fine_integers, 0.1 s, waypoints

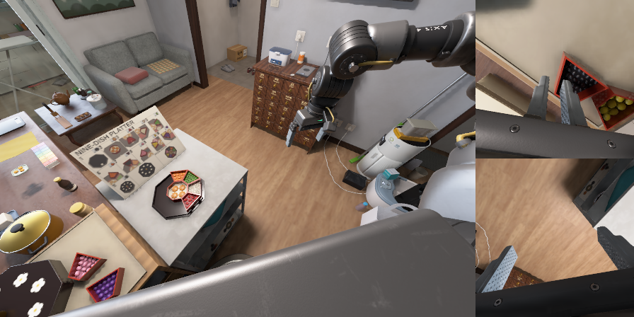R 454 -343 364, 0 0 -100, 0 100 0, 110. L 101 891 188, 0 0 -100, -93 37 0, 17. Base. Head -14 52. Camera 123 -17 771, 59 -15 -79, -24 -97 0
45399,-34290,36410,-2,-31412,6,11000,10126,89074,18825,17646,-25972,65,1698,0,0,0,-2400,9114

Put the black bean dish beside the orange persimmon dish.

45443,-34301,36387,-5,-31410,2,11000,9377,89925,18546,17645,-25998,-39,1698,-3,9,3,-2400,9113
